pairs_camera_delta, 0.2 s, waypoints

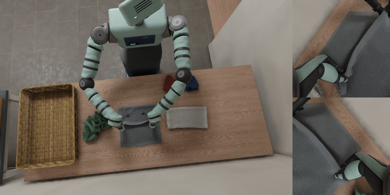R -169 188 1144, -5 -21 98, 14 97 22, 0, tips 12 31 106, 15 42 105, 3 41 107. L 40 166 1146, 3 -22 97, 3 -97 -22, 0, tips 10 -29 106, 14 -43 105, 4 -41 106. Base. Camera 1186, -1 -20 -98

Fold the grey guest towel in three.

R: position x=+0 y=+1 z=+1 rotation rx=-3.5 ry=+0.5 rz=-0.1 thumb thumb_x=+2 thumb_y=+10 thumb_z=-4 index index_x=+2 index_y=-5 index_z=-2 middle middle_x=+1 middle_y=-1 middle_z=-2 | L: position x=+1 y=+3 z=-1 rotation rx=-3.3 ry=+0.0 rz=+0.0 grip=-1 thumb thumb_x=+3 thumb_y=-14 thumb_z=-4 index index_x=+3 index_y=+6 index_z=-3 middle middle_x=+0 middle_y=+0 middle_z=-2 | base forward=+0 left=+0 turn_left=-0.1
